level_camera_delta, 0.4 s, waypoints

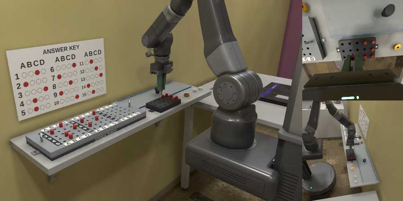R 51 399 1206, 0 100 0, 66 0 75, 11. Base. Camera 498, 0 36 93, 100 -1 0

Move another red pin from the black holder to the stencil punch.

R404499391500500500495 B500500500
